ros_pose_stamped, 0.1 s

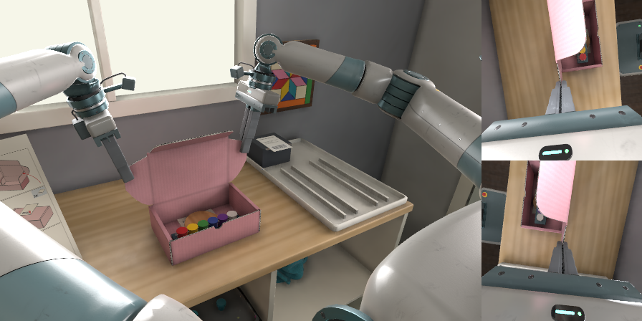R 697 -87 171, 2 24 -97, 100 3 2, 2. L 686 223 172, 3 -25 -97, -100 -3 -3, 2. Base. Camera 13 301 534, 78 -43 -46, -48 -88 1
right_pose: {position: {x: 0.6968, y: -0.0871, z: 0.1711}, orientation: {x: -0.689, y: -0.714, z: -0.093, w: 0.078}}
right_gripper: {position: 0.0021}
left_pose: {position: {x: 0.6859, y: 0.2231, z: 0.1723}, orientation: {x: 0.712, y: -0.691, z: 0.100, w: 0.078}}
left_gripper: {position: 0.0021}
base: {forward: 0.0000, left: 0.0000, turn_left: 0.000}

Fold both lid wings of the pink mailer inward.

right_pose: {position: {x: 0.6967, y: -0.0873, z: 0.1710}, orientation: {x: -0.689, y: -0.714, z: -0.093, w: 0.078}}
right_gripper: {position: 0.0000}
left_pose: {position: {x: 0.6855, y: 0.2237, z: 0.1722}, orientation: {x: 0.715, y: -0.687, z: 0.100, w: 0.079}}
left_gripper: {position: 0.0000}
base: {forward: 0.0001, left: -0.0002, turn_left: 0.000}
